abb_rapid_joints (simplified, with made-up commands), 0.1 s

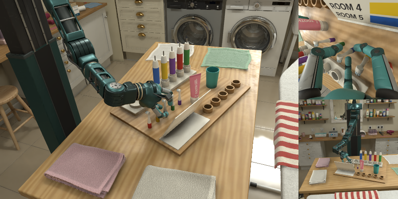R joints 36 38 46 76 -84 91, 595 -139 52, 33 49 -81, -59 -56 -58, 32, tips 0 -25 153, 21 12 153, -21 12 152. Torso joints 726. Base. Camera 840 -862 635, -32 75 -58, 94 34 -8
MoveAbsJ [36.3,37.7,45.9,76.4,-84.1,90.7], v10, fine, tool0;
g_MoveTo 32.5;
Set_thumb [0.0,-24.5,152.7];
Set_index [21.0,12.1,152.5];
Set_middle [-21.5,12.4,152.4];
Set_torso [726.4];
Set_base [0.0,0.0,0.0];

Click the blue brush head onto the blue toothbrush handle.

MoveAbsJ [36.2,37.6,46.0,76.2,-84.1,90.8], v10, fine, tool0;
g_MoveTo 32.0;
Set_thumb [0.0,-23.1,152.7];
Set_index [20.2,11.8,152.6];
Set_middle [-20.6,12.0,152.4];
Set_base [-0.2,0.0,0.0];
